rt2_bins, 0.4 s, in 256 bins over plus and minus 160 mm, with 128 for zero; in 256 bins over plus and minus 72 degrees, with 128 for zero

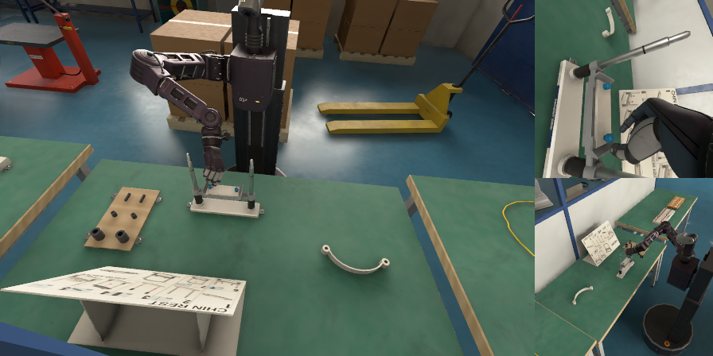R 548 -52 144, 36 -34 -87, 72 70 2, 10, tips 13 23 105, 13 55 105, 5 37 62, -9 34 55, -18 33 50. Base. Camera 1049 179 741, -68 -6 -73, -15 99 6

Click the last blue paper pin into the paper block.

0 128 128 129 135 136 128 250 129 134 128 129 123 128 128 128 128 128 128 128 128 128 128 128 128 128
